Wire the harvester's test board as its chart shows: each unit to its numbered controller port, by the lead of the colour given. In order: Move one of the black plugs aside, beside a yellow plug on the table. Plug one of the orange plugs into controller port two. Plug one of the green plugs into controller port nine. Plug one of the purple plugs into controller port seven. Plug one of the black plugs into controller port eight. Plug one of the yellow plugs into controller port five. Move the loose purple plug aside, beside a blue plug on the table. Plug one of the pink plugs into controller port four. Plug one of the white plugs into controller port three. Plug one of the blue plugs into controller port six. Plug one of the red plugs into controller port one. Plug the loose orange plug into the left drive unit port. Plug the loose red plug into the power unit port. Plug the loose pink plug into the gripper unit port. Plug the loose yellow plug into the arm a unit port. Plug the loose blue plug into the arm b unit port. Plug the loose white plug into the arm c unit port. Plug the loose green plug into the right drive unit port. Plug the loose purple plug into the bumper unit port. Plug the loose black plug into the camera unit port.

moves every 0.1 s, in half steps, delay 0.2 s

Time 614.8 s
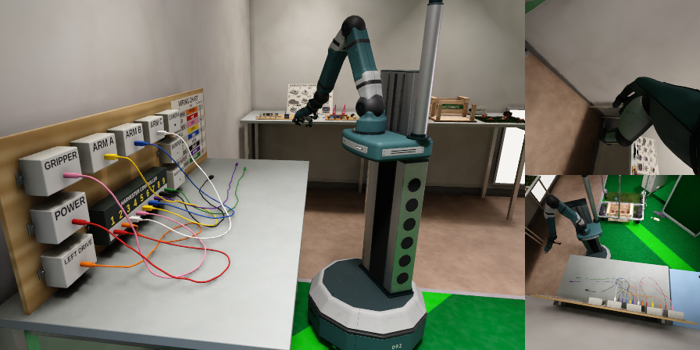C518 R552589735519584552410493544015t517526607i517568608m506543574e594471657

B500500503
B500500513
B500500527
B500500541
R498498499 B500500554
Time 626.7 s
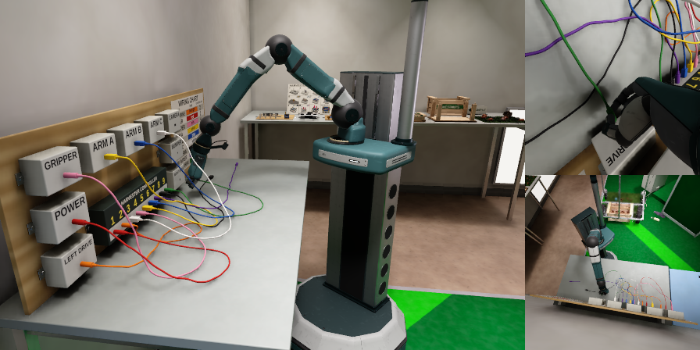C518 R428611573455571554491557418002t517534607i518556608m507545565e513493576

hold
hold
hold
hold
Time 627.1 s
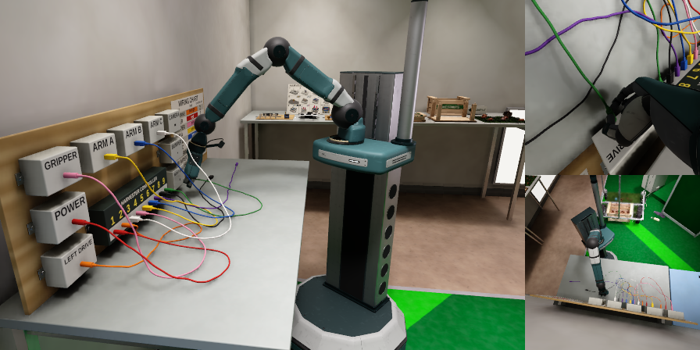C518 R426611574461573555489556418001t517534607i519556609m507545563e511495577

hold
R498500499
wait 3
R489500501500502503500
R480500501499502504500
R480500501
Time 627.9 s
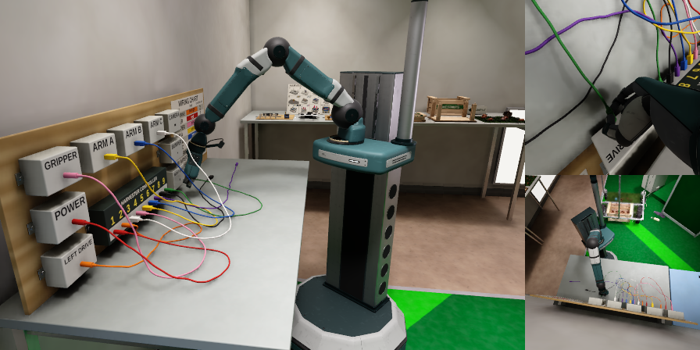C518 R426611574460573555489556418001t516534607i519556609m507545563e511495577

R485498503500502500500
R490498502
Rt502511494i502489493
R496500499500500500500t502513493i502487492
